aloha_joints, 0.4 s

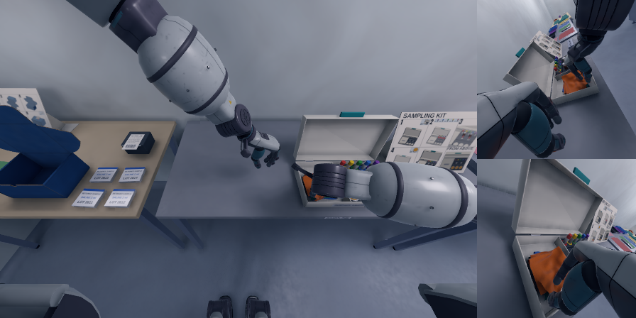R joints 70 69 -89 137 29 -100 122, 457 -322 80, 0 0 -100, 63 -77 0, 6, tips 22 39 153, 24 77 155, 9 55 93. L joints 135 9 -147 117 -3 -7 121, 536 -102 166, 0 0 -100, -34 94 0, 21, tips 22 -37 153, 30 -79 155, 6 -78 154. Torso joints 546. Base. Head 0 50. Camera 136 0 671, 64 0 -77, 0 -100 0
[2.364, 0.150, -2.557, 2.039, -0.057, -0.116, 2.116, 0.17, 0.022, -0.037, 0.153, 0.030, -0.079, 0.155, 0.006, -0.078, 0.154, 1.217, 1.197, -1.545, 2.397, 0.512, -1.746, 2.129, 0.05, 0.022, 0.039, 0.153, 0.024, 0.077, 0.155, 0.009, 0.055, 0.093, 0.546, 0.000, 0.000, 0.000, 0.000, 0.873]

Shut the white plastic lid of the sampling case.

[2.363, 0.150, -2.558, 2.038, -0.057, -0.115, 2.115, 0.17, 0.022, -0.037, 0.153, 0.030, -0.078, 0.155, 0.006, -0.078, 0.155, 1.266, 1.328, -1.515, 2.443, 0.524, -1.556, 1.851, 0.24, 0.021, 0.022, 0.153, 0.022, 0.093, 0.155, 0.009, 0.055, 0.093, 0.546, 0.000, 0.000, 0.000, -0.002, 0.873]
